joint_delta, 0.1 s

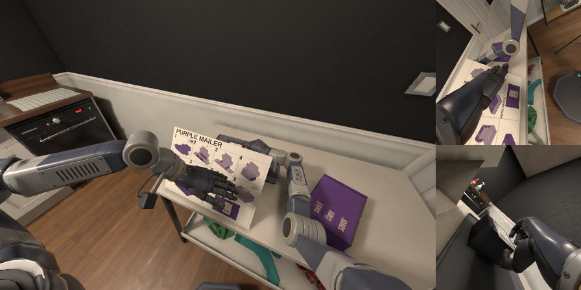R joints 7 47 10 38 77 -68 -105, 707 -117 76, 53 51 -67, 26 66 71, 17, tips 16 25 107, 17 70 108, 6 43 75, -10 41 66, -21 39 60. L joints 54 96 -83 120 111 -57 -20, 343 64 198, 0 0 -100, -12 99 0, 30, tips 55 -104 74, 27 -144 97, 4 -153 102, -17 -145 97, -40 -123 85. Torso joints 564. Base. Head 3 40. Camera 119 5 615, 76 4 -65, 5 -100 0

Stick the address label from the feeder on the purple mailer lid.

R500500500500500501500498t501502500i500497500m500500500r500500500l500500501 L500500500500500500500501t501500499i501500500m501500500l500500500 B500500500
